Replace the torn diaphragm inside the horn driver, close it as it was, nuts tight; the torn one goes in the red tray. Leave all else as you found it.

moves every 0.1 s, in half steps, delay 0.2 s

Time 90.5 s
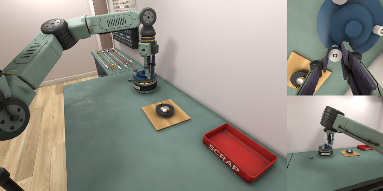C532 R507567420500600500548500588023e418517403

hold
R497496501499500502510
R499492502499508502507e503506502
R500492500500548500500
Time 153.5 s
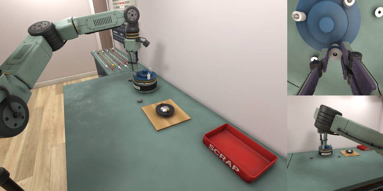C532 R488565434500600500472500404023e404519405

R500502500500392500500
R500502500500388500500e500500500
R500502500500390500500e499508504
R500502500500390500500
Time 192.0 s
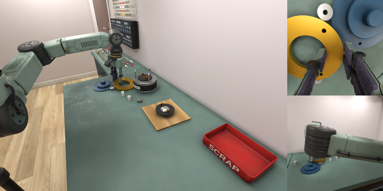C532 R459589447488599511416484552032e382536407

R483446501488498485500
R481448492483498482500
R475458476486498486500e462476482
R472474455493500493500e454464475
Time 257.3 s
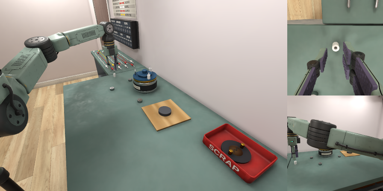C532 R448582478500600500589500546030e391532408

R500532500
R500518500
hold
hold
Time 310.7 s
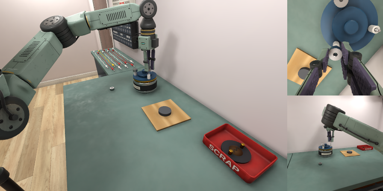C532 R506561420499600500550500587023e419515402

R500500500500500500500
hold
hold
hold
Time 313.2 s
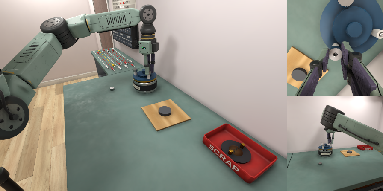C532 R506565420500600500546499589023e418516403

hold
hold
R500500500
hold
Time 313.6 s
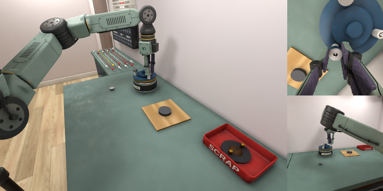C532 R507566420501600501546499589023e418516403

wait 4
R498502499
R498504499500508500500
R498504499499546502500
R498504499499586502500
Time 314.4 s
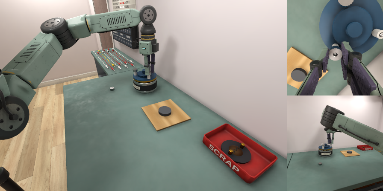C532 R507566420500600500546499589023e418516403

R498504499499608502500
R498504499500614500500
R498504499500614500500
R498504499499612502500
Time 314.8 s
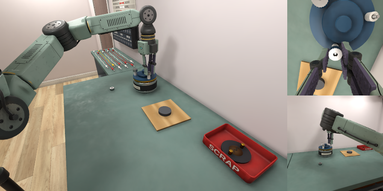C532 R506566420500600500578500563023e419519404

R498504499499612502500
R498504499499612502500
R499504497499614502500
R499504497499614502500
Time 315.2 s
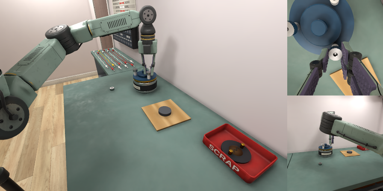C532 R506566420500600500599500487023e419523406

R499502497500612500500
R499502497500612500500
R499502497499612502500e500500500
R499502497499614502500
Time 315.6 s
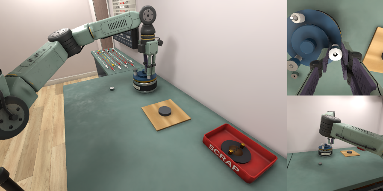C532 R506566420500600501549500413023e419526407

R499502497499614502500
R499502497499612502500
R499502497499612502500e497496498
R499502497499612502500e498486496
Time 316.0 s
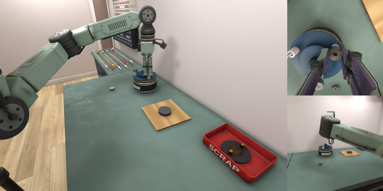C532 R506566420500600501480501402023e420527407

R499502497499614502500
R498502496499612502500
R498502496499612502500e499508502
R498502496499612502500e495490497
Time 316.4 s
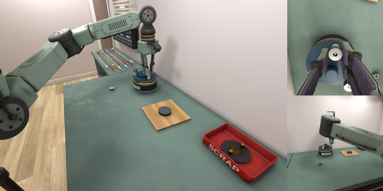C532 R507566421500600501410500455023e420527407

R498502496499614502500
R498502496499614502500
R498502496499612502500
R498502496499608502500
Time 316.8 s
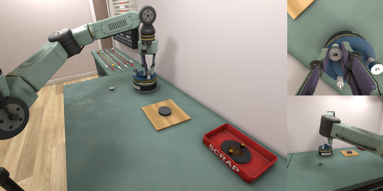C532 R507566420501600501403500525023e419526407

R497502498499566502500
R497502498499528502500
hold
hold
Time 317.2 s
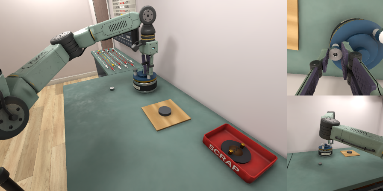C532 R507566420501600500449500586023e420529407

R498502499499500502510
R498502499499492502507
R498502499500454500500
R500500500500412500500
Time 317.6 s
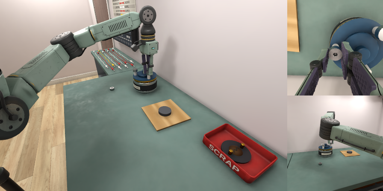C532 R507566420500600500451500587023e420529407

R500498500500390500500
R502500501500386500500
R500500500500386500500
R500500500500384500500
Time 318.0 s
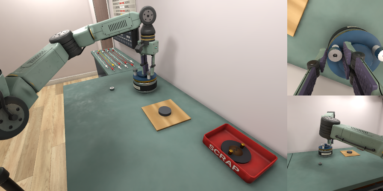C532 R506566420500600500413500550030e420527407

R500500500500386500500
R500500500500386500500
R499500502500388500500
R500500500500388500500
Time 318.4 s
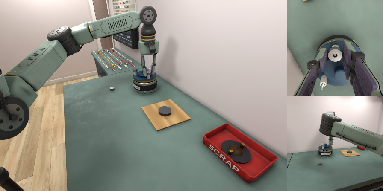C532 R507566420500600500402500479030e419524406

R500500500501384498500
R500500500501386498500
R500500500500388500500e498472489
R500498500498386499500e499486494
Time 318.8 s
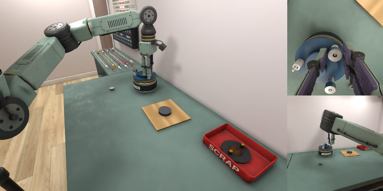C532 R507566420500600500459500409030e419520404

R500498500500386500500e500500500
R500502500500386500500
R501500498500386500500e500498500
R500500500500388500500e499504502
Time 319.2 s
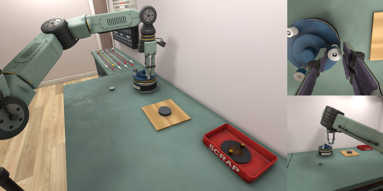C532 R506566420500600500539500408030e418517403

R499500502500386500500
R500500500500384500500e500502500
R500498500500386500500
R500502500500386500500e500500500
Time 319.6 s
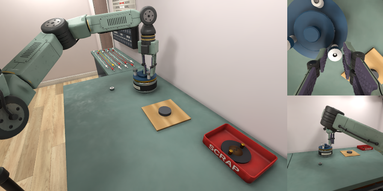C532 R507566420500600500595500468030e419516403

R500500500500386500500e499508504
R500500500500386500500
R500500500500388500500
R500500500500394500500
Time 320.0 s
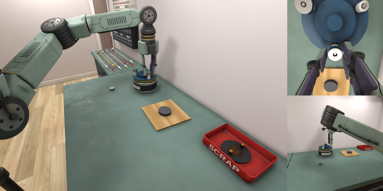C532 R507566420500600500592500540030e418517403

R500500500500432500500
R500500500500472500500
hold
R500500500500502500488
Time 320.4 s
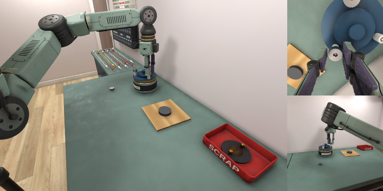C532 R506566420500600500538500592030e418513402

R500500500500502500500
hold
hold
hold
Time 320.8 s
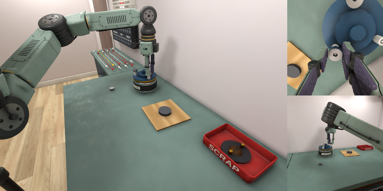C532 R507566420500600500534500594025e418513402

hold
R500500500500508500500
R500500500500546500500
R500500500500588500500
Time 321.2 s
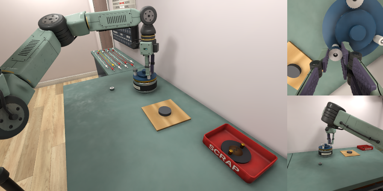C532 R507566420500600500534500594023e418513402

R500500500500610500500
R500500500500614500500
R500500500500614500500e502528511
R500500500500612500500
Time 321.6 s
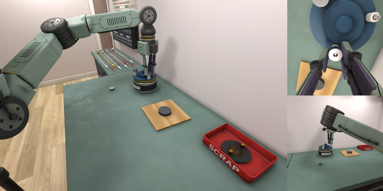C532 R506566420500600500583500555023e418516403

R500500500500614500500
R501500498500616500500
R501500498500614500500
R501500498500614500500
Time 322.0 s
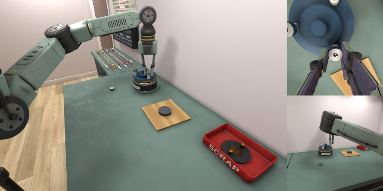C532 R506566420500600500599500486023e419522405

R501500498500614500500
R501500498500616500500
R501500498500616500500
R501498498499614502500
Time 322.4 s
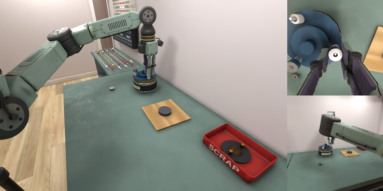C532 R506566420500600501547500412023e419525406

R501498498499612502500e502492497
R501498498500616500500
R499498497500612500500
R499498497500616500500
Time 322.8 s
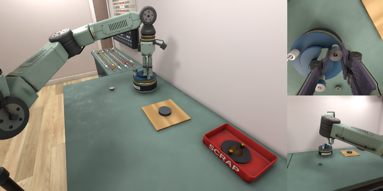C532 R506566421500600500475500403023e420527407

R499498497499616502500e499494497
R499498497499614502500
R499498497499614502500
R499498497499614502500
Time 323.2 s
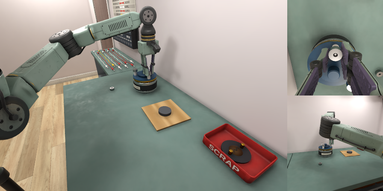C532 R507566420500600501412500453023e420527407

R499498497500614500500e498492499
R498498499500614500500e495482497
R498498499499612502500
R498498499499606502500
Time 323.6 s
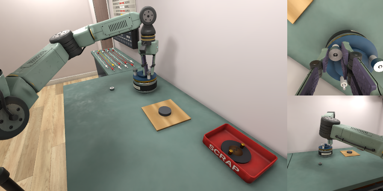C532 R507566420500600501410500543023e420528407

R498498499500568500500
R498498499500526500500
hold
hold
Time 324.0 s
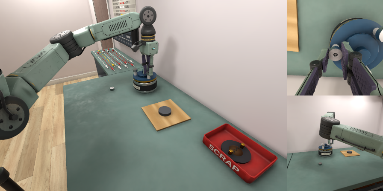C532 R507566420500600500451500587023e420528407

R500498500500498500510
R500500500500498500507
hold
hold
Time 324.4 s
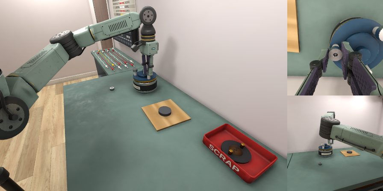C532 R507566420500600500451500587025e420528407

R500502500500492500500
R500500500500454500500
R500500500500412500500
R500500500500392500500
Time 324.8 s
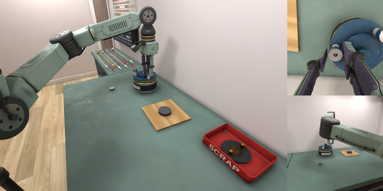C532 R507567420500600500446500584030e420528407

R498500499500386500500
R500498500500386500500
R500498500500386500500
R500500500500388500500
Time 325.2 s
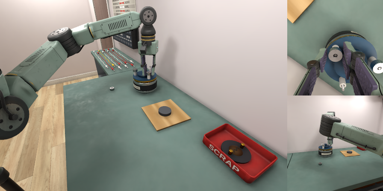C532 R507567420500600500402500520030e419525406

R499500502500386500500
R499500502498384499500
R500500500501386498500e494474491
R500500500500388500500
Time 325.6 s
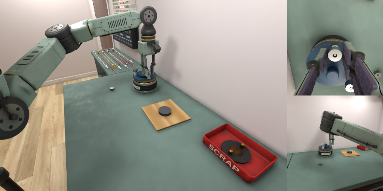C532 R507566420500600500419500441030e419521405

R500498500500386500500
R500500500500388500500e498498499
R500500500500386500500
R500502500500388500500e498498499
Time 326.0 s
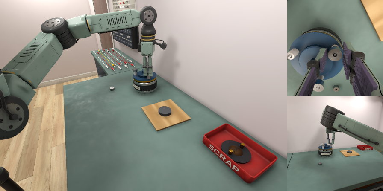C532 R507566420500600500489500401030e419517403

R500500500500386500500e499506502
R500500500500384500500
R500500500500384500500e497502501
R501498498500388500500e499504502
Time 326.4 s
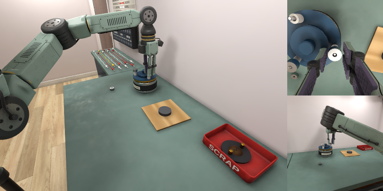C532 R507567420500600500566500425030e419517403

R500500500500386500500
R500500500500388500500e500498500
R500500500500386500500e499504502
R500502500500386500500
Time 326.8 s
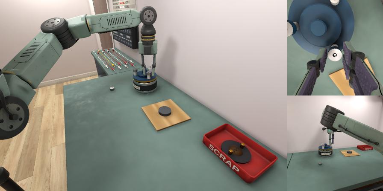C532 R507566420500600500600500498030e418516403

R500500500500388500500e502504501
R500498500500386500500
R500500500500392500500e499496497
R500500500500430500500
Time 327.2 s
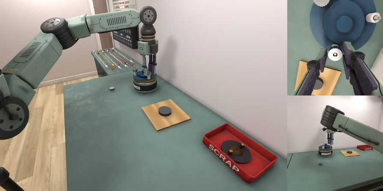C532 R507566420500600500569500573030e418516403

hold
R500500500500496500500
R500500500500500500488
hold
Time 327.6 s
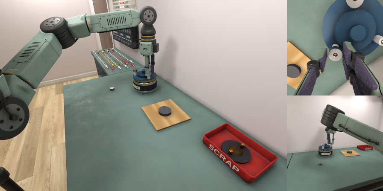C532 R507566420500600500534500594030e418516403

hold
hold
R500500500500508500500
R500500500500546500500
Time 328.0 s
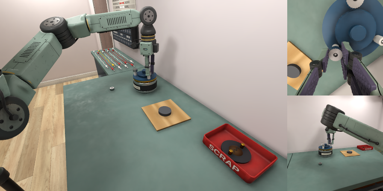C532 R507566420500600500534500594023e418516403

R500500500500588500500
R500500500500608500500
R500500500500614500500
R500500500500614500500
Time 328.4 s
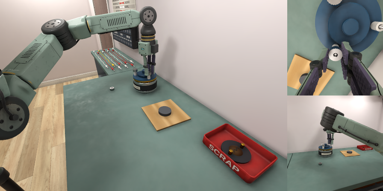C532 R506566420500600500570500572023e418518403

R502500501500616500500
R502500501500612500500
R502498501500612500500
R501498498500612500500
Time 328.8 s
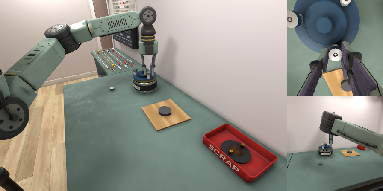C532 R506567420500600500600500506023e419522405

R501498498500616500500
R501498498500614500500
R501498498500614500500
R501498498498614499500
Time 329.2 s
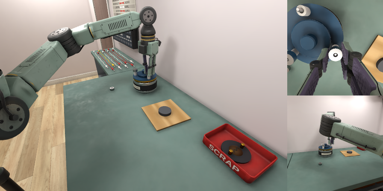C532 R506567420500600500565501424023e419525406

R501498498498616499500e500496500
R501498498500614500500
R501498498500614500500
R501498498500614500500
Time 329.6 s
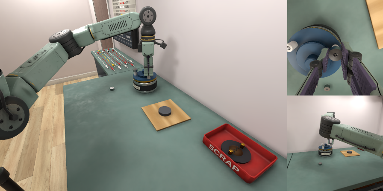C532 R506567421500600500497500400023e420527407

R499498497500614500500e498494499
R499498497499614502500e498486496
R499498497499614502500
R499498497499614502500
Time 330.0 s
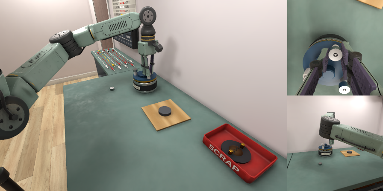C532 R507567421500600500424501435023e420527407

R499498497500614500500e500500500
R499498497500616500500e498488496
R498498499500612500500
R498498499499612502500
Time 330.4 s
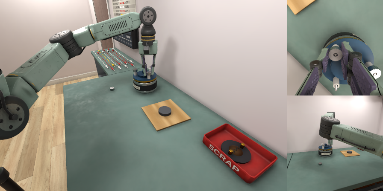C532 R507567420500600500403500524023e420527407

R498498499499608502500
R498498499500568500500
hold
hold
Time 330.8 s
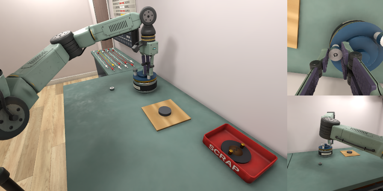C532 R507567420500600500447500585023e420528407

hold
R500498500500500500510
R500500500500500500507
hold
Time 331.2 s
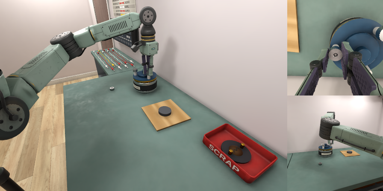C532 R507567420500600500451500587023e420529407

hold
R500500500500476500500
R500500500500430500500
R500500500500398500500
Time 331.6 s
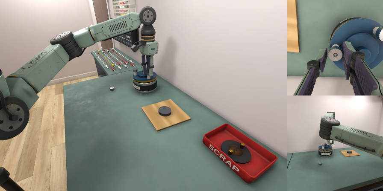C532 R507567420500600500450500586030e420529407

R500500500500388500500
R500500500500386500500
R500500500500386500500
R500500500500386500500
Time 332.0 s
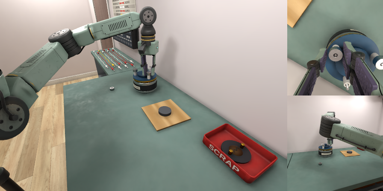C532 R507567420500600500405500531030e420526406

R500500500498384499500
R499500502500386500500
R499500502500386500500
R500498500500386500500
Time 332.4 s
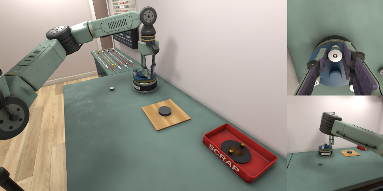C532 R507567420500600500408500460030e419523405

R498498499500384500500
R500500500501388498500
R500500500501386498500
R500500500500386500500e498496499
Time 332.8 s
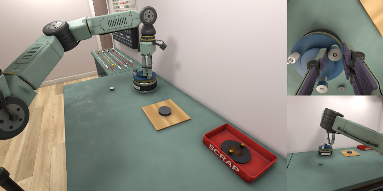C532 R506567420500600500469500405030e419519404

R501500498500384500500
R501502498500386500500e501506503
R500500500500388500500e501506503
R500500500498388499500
